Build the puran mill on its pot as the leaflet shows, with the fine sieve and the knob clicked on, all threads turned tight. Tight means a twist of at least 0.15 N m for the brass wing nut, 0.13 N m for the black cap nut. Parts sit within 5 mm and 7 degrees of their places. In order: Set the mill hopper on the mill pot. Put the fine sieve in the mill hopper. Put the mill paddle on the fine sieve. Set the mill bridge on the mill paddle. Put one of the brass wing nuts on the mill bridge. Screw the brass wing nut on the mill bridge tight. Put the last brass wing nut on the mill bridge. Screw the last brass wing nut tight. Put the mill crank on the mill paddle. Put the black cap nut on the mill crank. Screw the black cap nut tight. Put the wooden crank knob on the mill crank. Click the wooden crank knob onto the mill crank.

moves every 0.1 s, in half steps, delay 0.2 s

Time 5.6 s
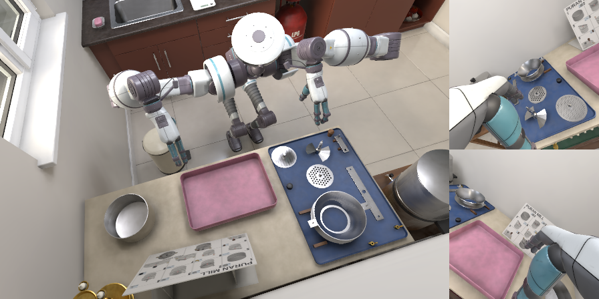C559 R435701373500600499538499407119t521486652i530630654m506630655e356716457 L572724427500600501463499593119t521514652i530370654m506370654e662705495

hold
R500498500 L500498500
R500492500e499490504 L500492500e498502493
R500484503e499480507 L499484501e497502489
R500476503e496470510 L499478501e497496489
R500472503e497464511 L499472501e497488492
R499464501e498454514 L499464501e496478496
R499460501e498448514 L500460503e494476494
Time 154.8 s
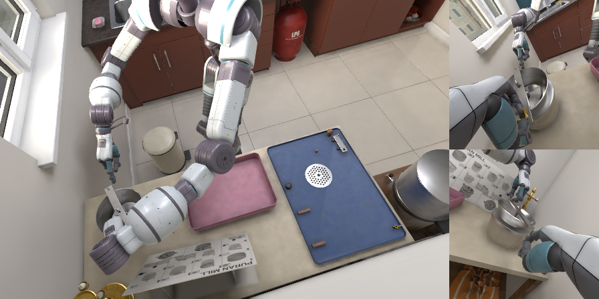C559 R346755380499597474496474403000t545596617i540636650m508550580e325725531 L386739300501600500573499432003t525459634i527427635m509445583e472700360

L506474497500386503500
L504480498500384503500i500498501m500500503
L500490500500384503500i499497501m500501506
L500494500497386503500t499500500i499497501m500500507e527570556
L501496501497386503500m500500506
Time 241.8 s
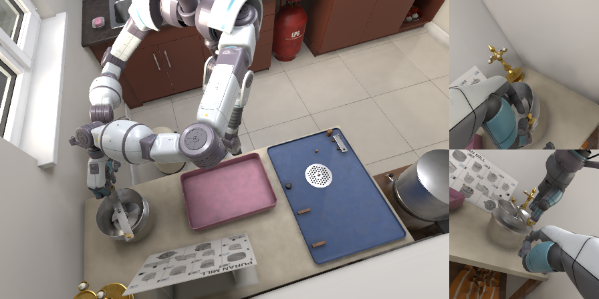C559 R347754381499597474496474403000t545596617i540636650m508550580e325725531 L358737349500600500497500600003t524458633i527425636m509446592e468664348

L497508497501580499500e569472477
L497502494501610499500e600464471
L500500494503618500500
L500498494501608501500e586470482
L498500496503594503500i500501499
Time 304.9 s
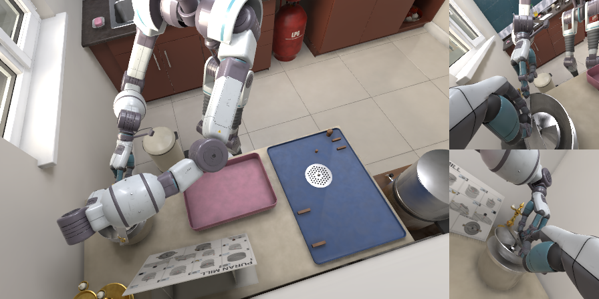C559 R371740358488591460474458413000t545596617i540636649m508550580e349744505 L371730322498600501519501402019t521462653i530422654m506424654e459686357

hold
hold
Lt501490498i499505499m500503499
Lt500496499i500502499m500501499
Ri500501500 Lt500501500i501500500m500499500
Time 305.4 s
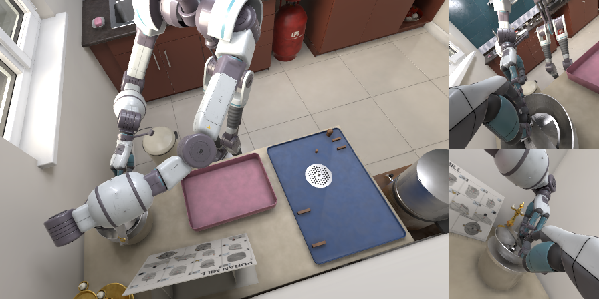C559 R371740358488591460474458413000t545596617i540635650m508550580e349744505 L371730322500600501509501400019t522461653i530421654m506424654e457685357

Li500499500
R500500500 Lt500501500m500499500
Li500499500
Lt500502500i500498500m500498500
Lt500505500i500495500m500494500
Lt500506500m500492500
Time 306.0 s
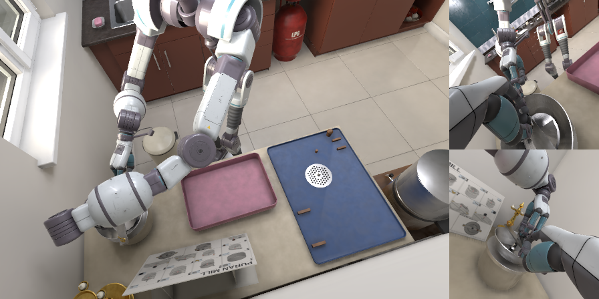C559 R371740359488591459474458413000t545596617i540636650m508550580e349744505 L371730322500600500510500400023t521463653i530420654m506421654e457685357

Lt500504500m500495500
L500500500500498500500
L499498501500468500500
L500494503499424501500
L501492501499394501500
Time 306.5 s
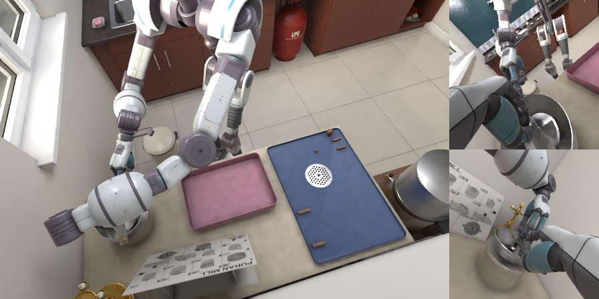C559 R371740359488591459474458413000t545596617i540636650m508550580e349744505 L371730322501600500517500401034t521469653i530415654m506414654e459686357

L503486503500384503500
L499486504502384504500e615568507
L494492506500388506500e597570520
L493496504499392504500e569578535
L494498503499392504500e549574541
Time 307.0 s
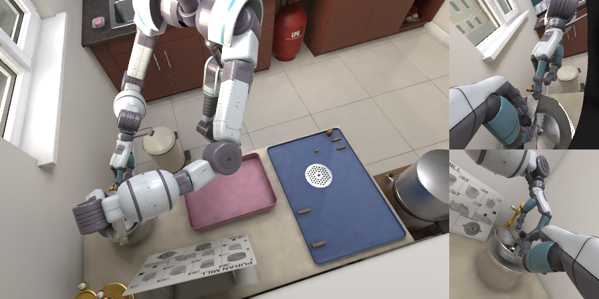C559 R371740358488591459474458413000t545596617i540636649m508550580e349744505 L371728323502600500586498449034t521469653i530415654m506414654e485703358

L499500501499392504500
L497496500497394503500
L496500502497394503500
L493500502497390503500
L493500502497382500500
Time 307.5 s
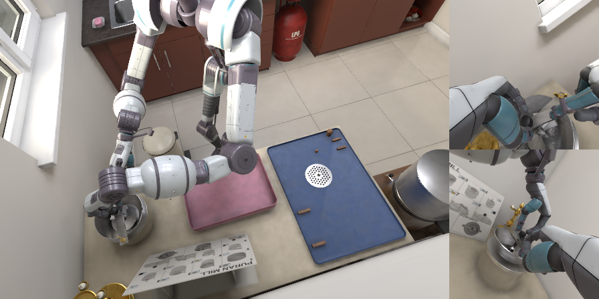C559 R371740358488591459474458413000t545596617i540636649m508550580e349744505 L371727323501600501592499538034t521469653i530415654m506414654e491717367

L493496499497378500500
L493496499497378500500
L497498500496406499500
L497498503496452496500
L500500500497486497500
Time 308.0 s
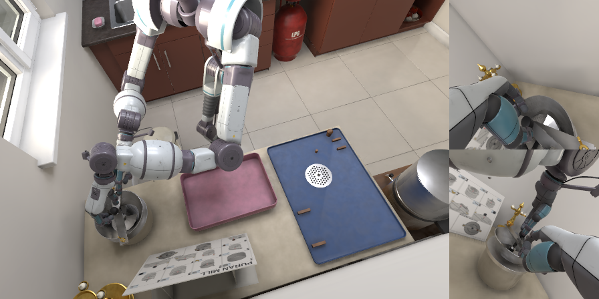C559 R371740359488591460474458413000t545596617i540636649m508550580e349744505 L369727322499600501510499599034t521469653i530415654m506414654e472723376

hold
L500500500
L499500501t500498500i500501500m500501500
L500506500t500495500i500504500m500504500
L504512498
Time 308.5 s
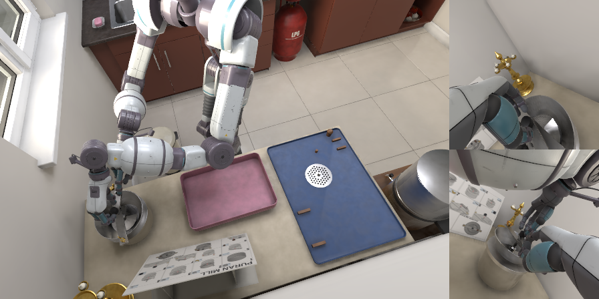C559 R371740358488591460474458413000t545596617i540636649m508550580e349744505 L370727322500600500504500600034t521469653i530415654m506414654e470723377

L504514498t500496500i500504500m500504500
L503512500t500497500i500504500m500504500
Lt500501500i500504500m500504500
L500504500499500499500t500502500i500501500m500504500
Li500499500m500504500
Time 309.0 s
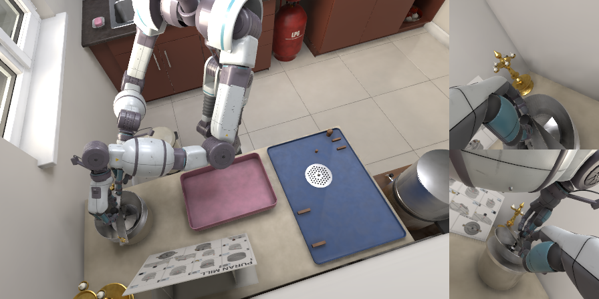C559 R371740359488591459474458413000t545596617i540636649m508550580e349744505 L370730322500600500504500600023t521464653i530421655m506421654e471724378

Lm500504500
Lm500504500
L501500501500512500500t500497500i499502500m500499500
L501502501501552499500t501493499i499505499m500500499
L501502501501594499500t500495499i500504499e590492467
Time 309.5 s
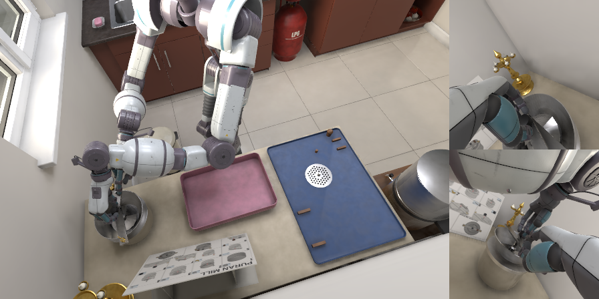C559 R371740358488591459474458413000t545596617i540636649m508550580e349744505 L370730322501600499507500600023t521465653i530420655m506425655e472724377

L504502501503618500500t500495499i500504499m500502499
L506500503503622503500t500495499i500505499m500503500
L503500503503616503500t500494499
L501502501503610503500t500492498i500506498m501503499
L500502500504606501500t500491497i500507498
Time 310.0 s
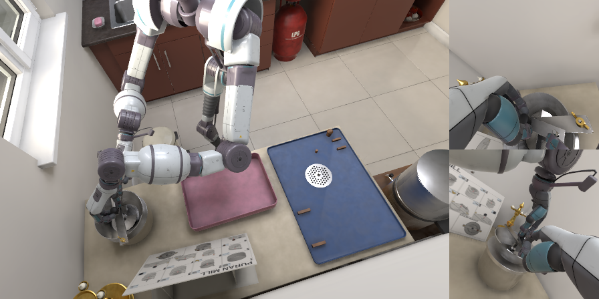C559 R371740358488591459474458413000t545596617i540636649m508550580e349744505 L371730323502600499578499562020t522463653i530421654m505424654e492719368

L503502500504604501500t501490497m501503498
L503500500503604500500
L501500499504604498500
L501500499503606497500t501491498m500504499
L501500499503610497500
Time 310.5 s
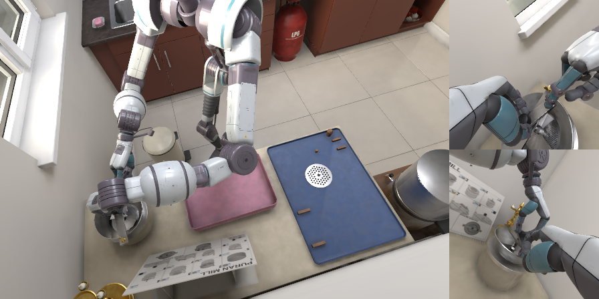C559 R371740358488591460474458413000t545596617i540636649m508550580e349744505 L371730323500600499597499475019t521462652i530422654m506424654e488707360

L501500499501614499500
L501500499500618497500
Ri500499500 L501500496500612497500
L500498497498576496500
L501498499498532496500
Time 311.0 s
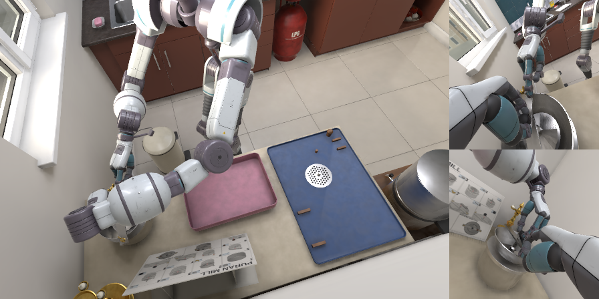C559 R371740358488591460474458413000t545596617i540636649m508550580e349744505 L371730322499600500533500405019t521463653i530423654m506425654e462689357

Lt501492498i499505499m500503499
Lt501494499i499504499m500502500
Lt501493498m500502499
Lt501494499
Ri500501500 Lt500497500i500502500m500501500
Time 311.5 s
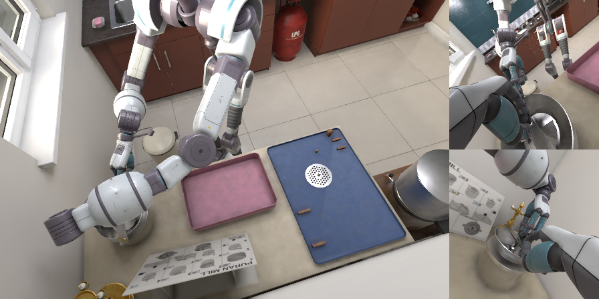C559 R371740358488591460474458413000t545596617i540636649m508550580e349744505 L371730322500600500510500400020t522463653i529422654m505424654e457685358

L501500499500500500500t500501500i501500500m500499500
Li500499500
Lm500499500
Lt500501500i500499500m500499500
Lt500503500i500497500m500497500
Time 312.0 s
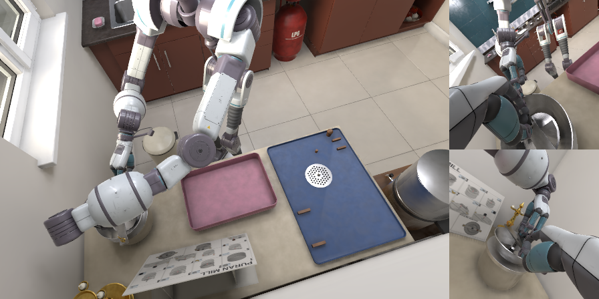C559 R371740358488591459474458413000t545596617i540637649m508550580e349744505 L371730322500600500510500400023t521464653i530420655m505423654e457685358

Lt500506500i500494500m500492500
Lt500505500i500495500m501490500
Lt500502500m501493500
L499500501500496500500m500498500
L499496501500460500500m500501500
L499494504499416501500
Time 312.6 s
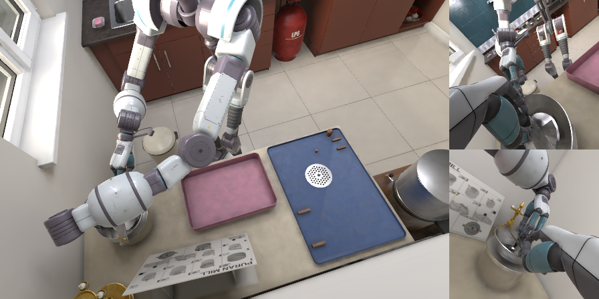C559 R371740359488591459474458413000t545596617i540637649m508550580e349744505 L371730322500600500511500401035t521469653i530415655m506413654e457685358

L503490503499388501500
L503486503500382503500
L499486501500384506500
L494494506500386506500e588580529
L494498506499388504500e565580539
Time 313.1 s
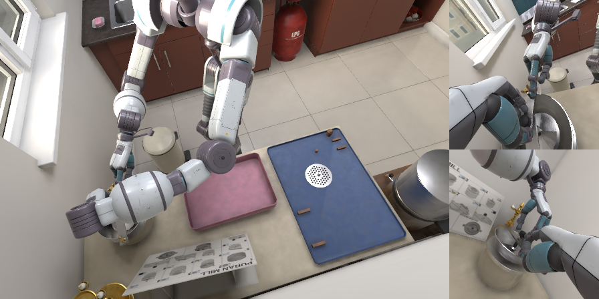C559 R371740358488591459474458413000t545596617i540637649m508550580e349744505 L371728323502600499577498436035t521469653i530415655m506414654e481702359

L496498502499390504500e548570540
L497496500499392504500
L496498502497394503500
L494498500497394503500
L492498500496388502500
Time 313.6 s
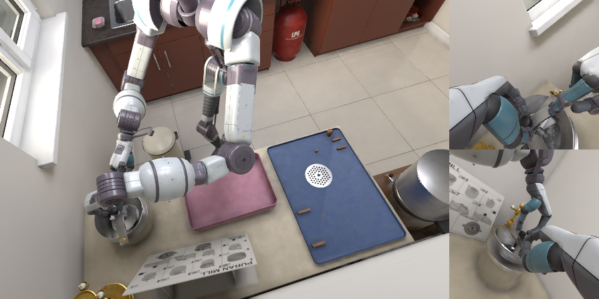C559 R371740359488591459474458413000t545596617i540637649m508550580e349744505 L371728323501600501596498526035t521469653i530415655m506414654e491717367

L493498499496382502500
L494498500496382502500
L496498499497388500500e405508533
L497498500497418497500e428492514
L499496499497458497500
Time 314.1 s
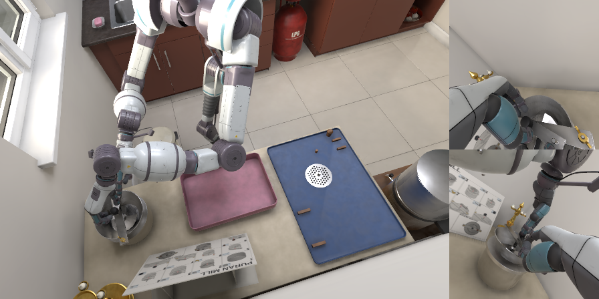C559 R371740359488591460474458413000t545596617i540637649m508550580e349744505 L370728323499600501531499595035t521469653i530415655m506414654e475724376

L501500499497488497500
hold
hold
L503504500t500499500i500503499m500502500
L504510498t500496500i500506499m500504500
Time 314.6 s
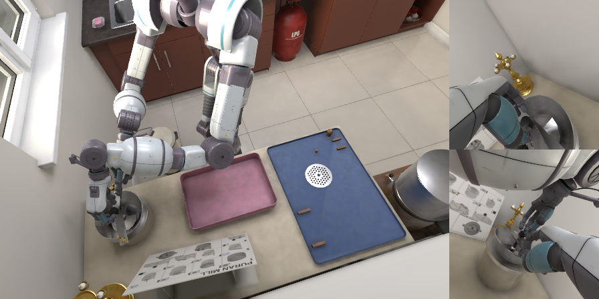C559 R371740358488591460474458413000t545596617i540637649m508550580e349744505 L370728322500600500504500600035t521469653i530414655m506414654e470723377

L504516498i500505500m500504500
L503514500t500497500m500504500
Lt500497500i500503500m500504500
Li500505500m500504500
Lt500497500i500500501m500504500
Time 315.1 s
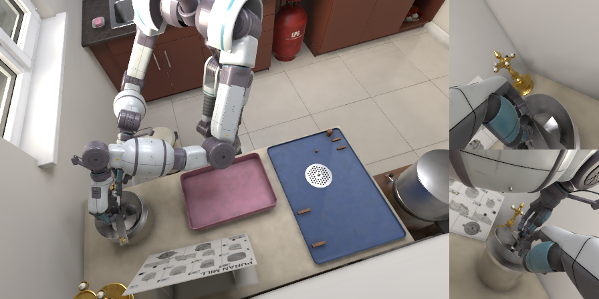C559 R371740358488591460474458413000t545596617i540637649m508550580e349744505 L370730322500600500504500600026t521465653i530420655m506419654e471724377

Lt500502500i500499500m500504500
Lm500504500
L500502500500508500500t500498500i500504499m500499500
L500502500500548500500t501493499i500507499m500501499
L500502503501592499500t501489498i500509498m500502499e587492467
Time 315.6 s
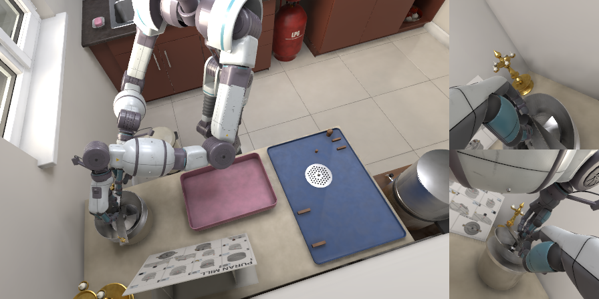C559 R371740358488591459474458413000t545596617i540637649m508550580e349744505 L370730322500600500505500600024t521466653i530420655m506424655e472724377

L506500503501616499500i500509498
L506500503501622501500t500491498m500504499
L504500501503618503500t500490497i499509497
L501500501504610501500
L501500499504606501500
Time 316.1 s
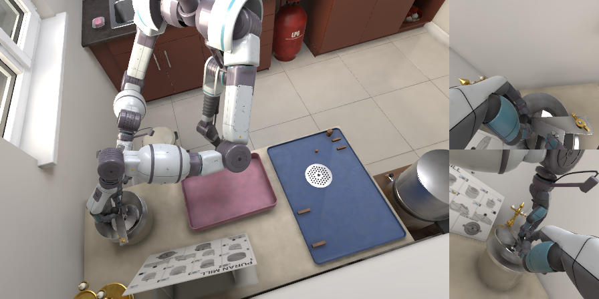C559 R371740358488591459474458413000t545596617i540637649m508550580e349744505 L371730323502600499577499564019t522463653i530423655m505424654e492719368

L501500499504604501500i500508498
Ri500499500 L504500498504604501500
L503500497503604500500
L501502499501606499500
L501500499503612497500
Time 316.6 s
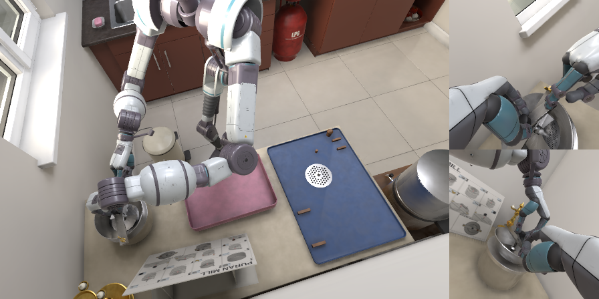C559 R371740359488591459474458413000t545596617i540636649m508550580e349744505 L371730323500600499597499477019t522462653i530423655m505424654e489708360

L501500496503616497500
L500500494501618496500
Ri500501500 L500500497501614496500
L500498500501580496500
L500498500500536494500
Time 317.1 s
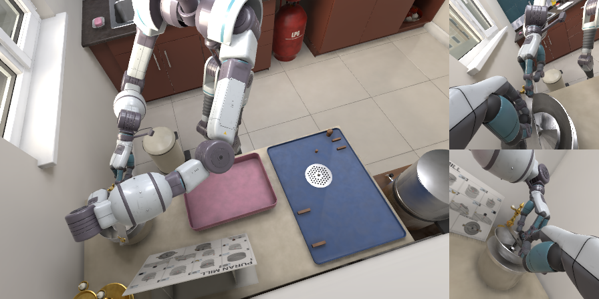C559 R371740358488591460474458413000t545596617i540636649m508550580e349744505 L371731322499600500525500403018t522462653i530423655m505424654e463689357

L501498499498508496500
Ri500499500 Lt499494499i499505498m501502499
hold
hold
hold
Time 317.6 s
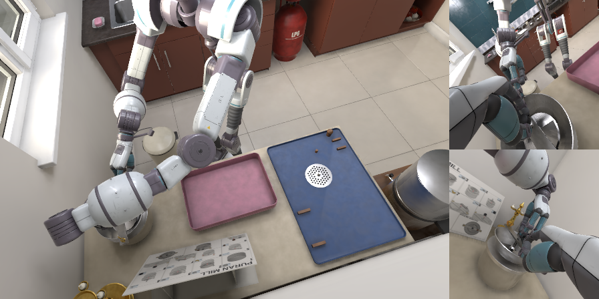C559 R371740358488591460474458413000t545596617i541636649m508550580e349744505 L371730322500600500510500400019t521463653i530423654m506424654e457685358

Ri499500500
hold
hold
Lt500496499i500503499m500501499
Lt500499500i500501500m500501500
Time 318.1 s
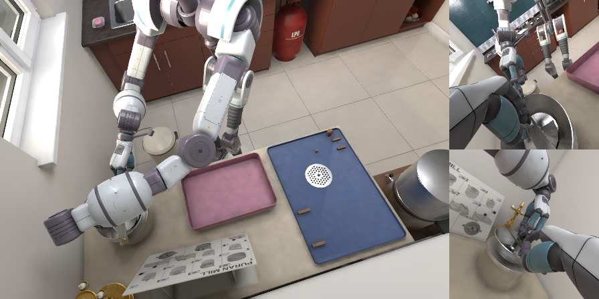C559 R371740358488591459474458413000t545596617i540636649m508550580e349744505 L371730322501600500510500400020t521463653i530423654m506424654e457685358

Lt500501500i500499500m500499500
hold
Lt500501500i500499500m500499500
Lt500501500i500499500m500499500
Lt500504500i500496500m500496500
Lt500506500i500494500m500492500
Lt500504500
Lt500501500m500496500
hold
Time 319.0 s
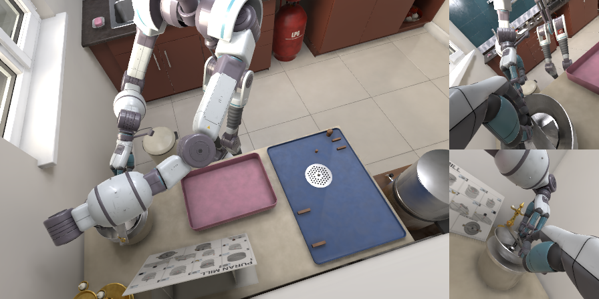C559 R371740359488591460474458413000t545596617i540636649m508550580e349744505 L371730322501600500510500400034t521470653i530416655m506415655e457685358

hold
L499498501500484500500
L499494501499442501500
L500492503499404501500
L503488503500384503500
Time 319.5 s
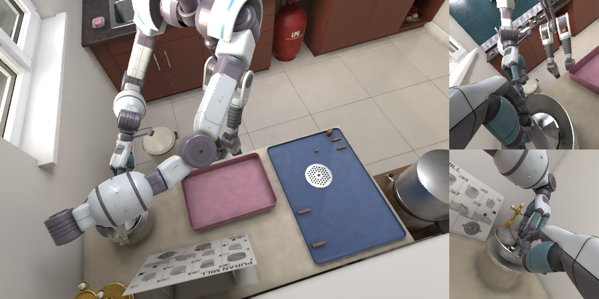C559 R370740359488591459474458413000t545596617i540636649m508550580e349744505 L370730322501600499534499406035t521469653i530415655m506414655e461688357

L500488503500382506500
L497490503500384506500
L496494504499388504500e579580534
L496496504499390504500
L494498503499392504500e539566540
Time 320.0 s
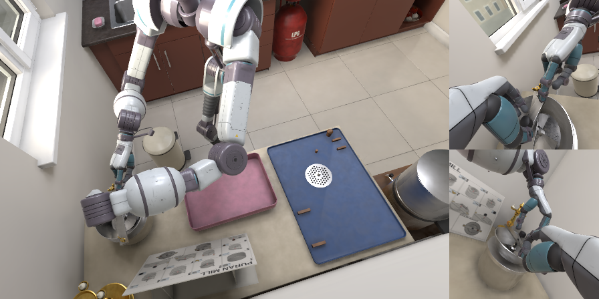C559 R371740358488591459474458413000t545596617i540636649m508550580e349744505 L371727323502600500597498478035t521469653i530415655m506414655e486707361

L497498500499392504500
L497498500497394503500
L494500500497392503500
L492498500496386502500
L494498500497382500500
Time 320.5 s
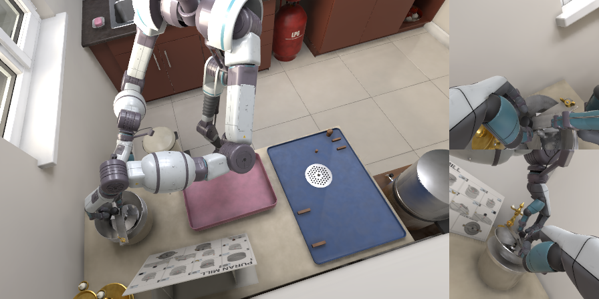C559 R371740358488591460474458413000t545596617i540636649m508550580e349744505 L370727323500600501575499566035t521469653i530415655m506414655e489720369

L496498499497384500500
L496498499496396499500e413498525
L497498500496434499500
L499496499497472497500
hold
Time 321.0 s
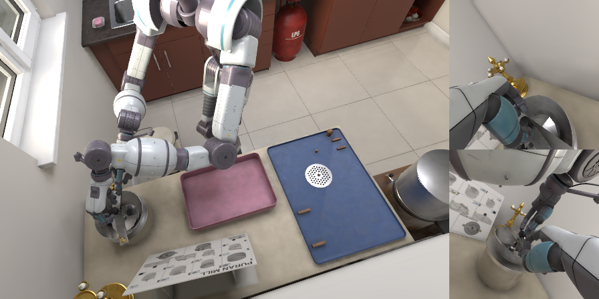C559 R371740359488591459474458413000t545596617i540636649m508550580e349744505 L369727323499600500507500600035t521469653i530415655m506414655e471723377

hold
hold
L503506500t500496500i500504500m500504500
L507512498t500494500i500506500m500505500
L507516498m500505500
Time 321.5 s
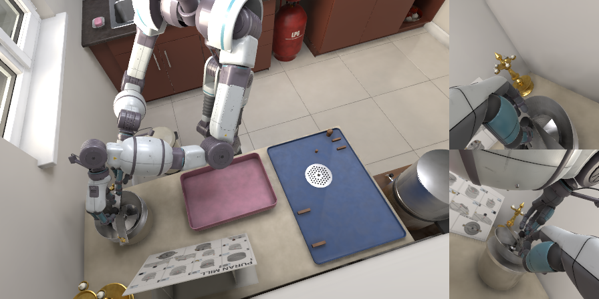C559 R371740359488591459474458413000t545596617i540636649m508550580e349744505 L370728322500600500504500600031t521467653i530417655m506416655e470723377

L503514500t500496500i500506500m500505500
Lt500496500i500506500m500505500
Lt500501500i500501500m500505500
Lm500502500
Lt500495498i500505498m500501499
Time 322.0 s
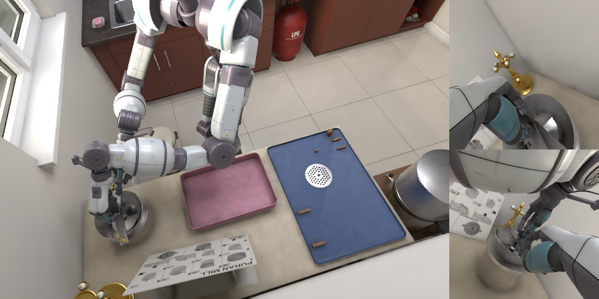C559 R371740359488591459474458413000t545596617i540636649m508550580e349744505 L370730322500600500504500600022t521464654i530422655m506422655e471724378

Lt501489498i500509498m500502499
L500502500500508500500t501486497i500510497m500503498e511496491
L500502500500548500500t501489498i499508498m500503499e550496479
L501502501501592499500t501489497i499509497
L504502501501616499500
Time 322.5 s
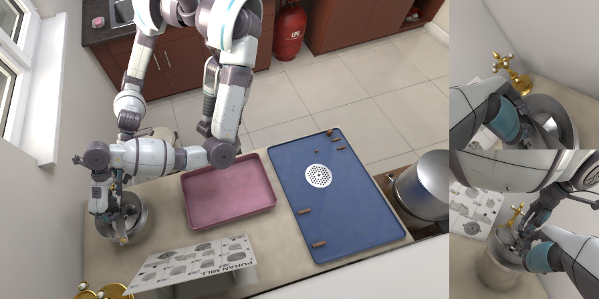C559 R371740359488591459474458413000t545596617i540636649m508550580e349744505 L370730323501600500516500599019t521462653i530423655m505423654e475724376

L504504501501622501500
L504502501501618501500
L503502500504610501500
L503502500504606501500
L503504497504604501500
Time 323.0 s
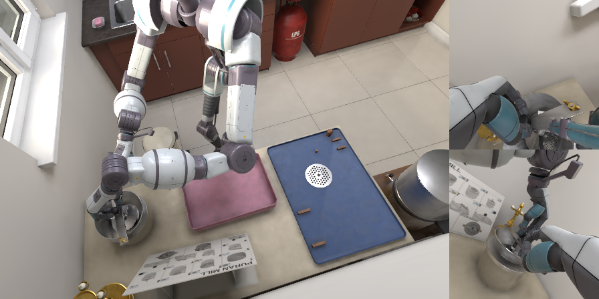C559 R371740359488591459474458413000t545596617i540636649m508550580e349744505 L371730323502600499595498531019t521462653i530423655m505423654e493717367

L503504497504604501500
L503502497503604500500
L503504497503608500500
L500504497503612497500
L501502496503614497500
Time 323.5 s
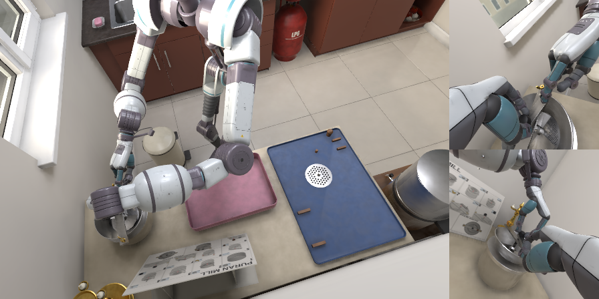C559 R371740359488591459474458413000t545596617i540636649m508550580e349744505 L371730323500600499587499451019t521462653i530423655m505423654e485705359

L500502497501616496500
L500502497501616496500
L500500497501582496500
L499500499501538496500
hold
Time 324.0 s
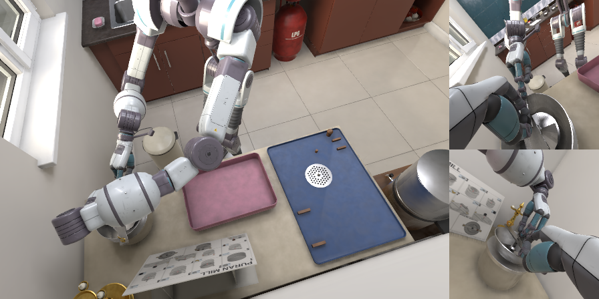C559 R371740359488591459474458413000t545596617i540636649m508550580e349744505 L371730322499600500513500401019t521462653i530423655m505423654e459686358

hold
hold
Lt500490498i500507499
Lt500496499i500503499m500501499
Lt500501500i500500499m500499500
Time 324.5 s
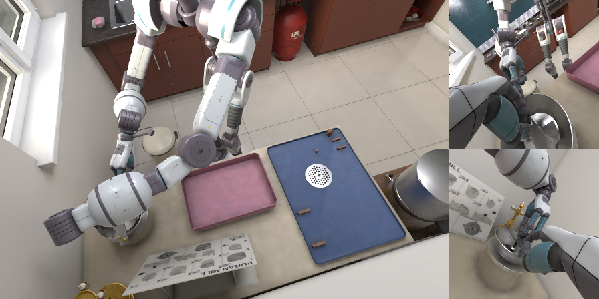C559 R371740359488591459474458413000t545596617i540636649m508550580e349744505 L371730322501600500510500400019t521462653i530423655m505423654e457685358

Li500499500
Li500499500m500499500
Lt500501500i500499500m500499500
Lt500502500i500498500m500497500
Lt500506500i500493500m500492500
Li500494500m500493500
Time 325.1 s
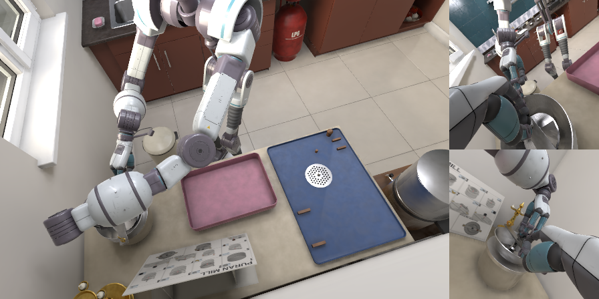C559 R371740359488591459474458413000t545596617i540636649m508550580e349744505 L371730322501600500510500400024t521465653i530421655m505420654e457685358

Lt500503500m500496500
L500500500500496500500
L500498500499464501500
L500494503499420501500m501501500
L501490501500392503500
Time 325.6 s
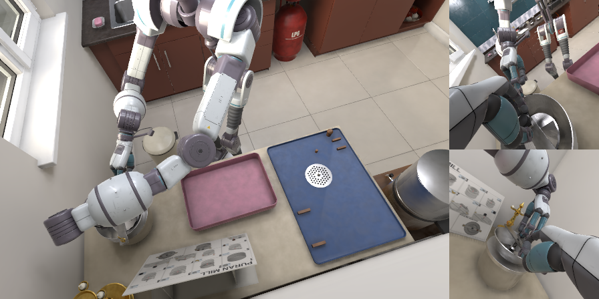C559 R371740359488591459474458413000t545596617i540636649m508550580e349744505 L371730322501600499518499402035t521470653i530415655m505414654e459687358

L501486501500382503500
L500488503499382504500e615570510
L496494507500386506500e594578526
L496496504500390506500e566582538
L494500503500390506500
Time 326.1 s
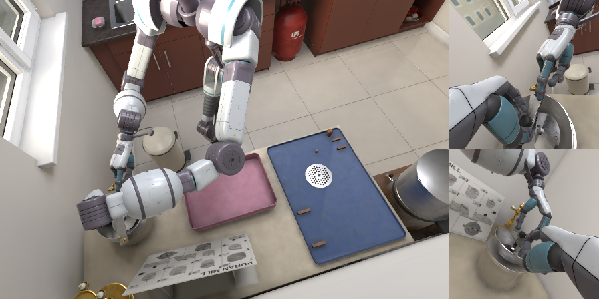C559 R371740358488591459474458413000t545596617i540636649m508550580e349744505 L371727323502600500595498468035t521470653i530415655m506415654e485705360

L494496500497392503500
L496496502497394503500e514546535
L496498502497394503500
L494500500496388502500
L493498499496382502500
